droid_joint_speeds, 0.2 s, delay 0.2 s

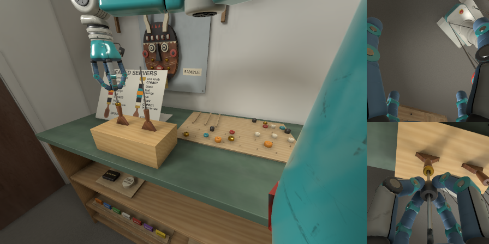R joints 91 42 -81 60 -81 89 47, 591 -230 1029, 0 -1 -100, -98 20 0, 16, tips 0 -15 123, 16 0 123, 0 15 123, -13 0 124. L joints 113 49 -67 78 -65 112 -30, 455 161 1274, 0 0 -100, 0 -100 0, 126, tips 0 73 123, 73 0 123, 0 -73 123, -73 0 123. Torso joints 475. Base. Head -49 26. Camera 137 -69 1100, 59 -68 -44, -75 -66 0

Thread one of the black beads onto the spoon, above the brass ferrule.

[0.22, 0.01, 0.06, -0.14, 0.08, 0.25, -0.07, 0.71, 0.000, -0.051, 0.002, 0.052, 0.000, 0.002, 0.000, 0.053, 0.002, -0.066, 0.000, 0.002, 0.00, 0.00, 0.00, 0.00, 0.00, 0.00, 0.00, 0.00, 0.000, 0.000, 0.000, 0.000, 0.000, 0.000, 0.000, 0.000, 0.000, 0.000, 0.000, 0.000, 0.000, 0.000, 0.000, 0.00, 0.00, 0.00]
